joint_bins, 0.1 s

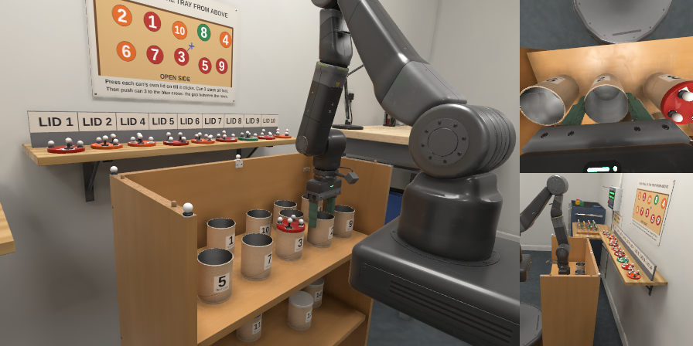R joints 13 51 114 0 15 -10, 388 -143 71, 0 0 -100, 5 100 0, 71. Torso joints 386. Base. Camera -37 589 390, 66 -72 -22, -73 -68 4

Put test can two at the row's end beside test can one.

127 124 128 128 131 128 145 128 128 128 128
